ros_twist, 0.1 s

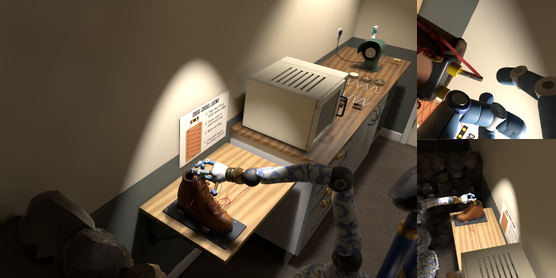R 724 48 1075, 97 6 -24, 24 -4 97, 31, tips 0 29 103, 18 11 147, -18 11 147. Base. Camera 121 1125 2038, 38 -75 -54, -87 -48 5

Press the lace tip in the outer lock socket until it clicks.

twist: {linear: {x: -0.013, y: -0.004, z: -0.043}, angular: {x: 0.04, y: 0.03, z: 0.05}}
gripper: {position: 0.031}
thumb: {thumb_x: 0.000, thumb_y: 0.000, thumb_z: 0.000}
index: {index_x: 0.000, index_y: 0.000, index_z: 0.000}
middle: {middle_x: 0.000, middle_y: 0.000, middle_z: 0.000}
cmd_vel: {linear: {x: 0.000, y: 0.000}, angular: {z: 0.00}}
